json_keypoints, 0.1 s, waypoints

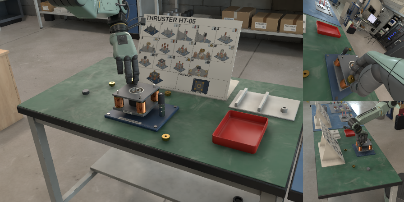R 576 208 109, 0 0 -100, -55 -84 0, 14, tips 10 39 147, 31 76 150, 7 69 147, -13 51 68. Base. Camera -84 -589 565, 61 64 -47, 71 -71 -5
{"arm": {"points": [576.3, 208.6, 229.1, 585.8, 222.5, 109.1, 567.2, 194.2, 109.1], "thumb": [10.2, 39.4, 147.2], "index": [30.8, 75.9, 150.2], "middle": [7.2, 68.7, 147.3], "ring": [-13.4, 51.4, 67.6]}, "base": [0.0, 0.0, 0.000]}

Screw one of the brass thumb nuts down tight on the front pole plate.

{"arm": {"points": [584.7, 204.3, 249.7, 599.9, 226.9, 129.8, 571.0, 182.5, 129.5], "thumb": [18.5, 27.5, 148.3], "index": [30.8, 84.5, 150.2], "middle": [8.2, 84.1, 149.6], "ring": [-13.4, 50.3, 73.6]}}
